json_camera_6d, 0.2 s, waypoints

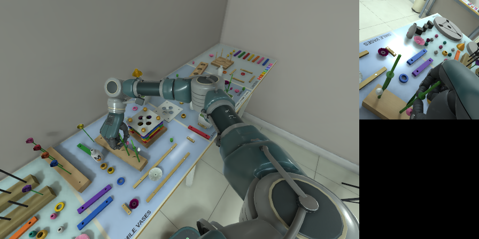R -226 101 592, 12 74 66, -40 64 -65, 0, tips 17 35 107, 19 53 109, 6 44 74, -10 40 66, -21 39 60. Base. Head -34 49. Camera 629, 0 -66 -75
{"arm": {"position": [-0.226, 0.101, 0.592], "rotation": [0.909, 0.183, -0.375, -0.398, 0.645, -0.652], "gripper": 0.000, "thumb": [0.017, 0.035, 0.107], "index": [0.019, 0.053, 0.109], "middle": [0.006, 0.044, 0.074], "ring": [-0.010, 0.040, 0.066], "little": [-0.021, 0.039, 0.060]}, "base": [0.000, 0.000, 0.000], "head": [-0.600, 0.848]}

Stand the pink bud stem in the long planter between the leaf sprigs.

{"arm": {"position": [-0.226, 0.097, 0.587], "rotation": [0.909, 0.183, -0.374, -0.398, 0.645, -0.653], "gripper": 0.000, "thumb": [0.017, 0.035, 0.106], "index": [0.019, 0.052, 0.108], "middle": [0.006, 0.044, 0.072], "ring": [-0.010, 0.041, 0.064], "little": [-0.021, 0.039, 0.058]}, "base": [0.000, 0.000, 0.000], "head": [-0.600, 0.848]}
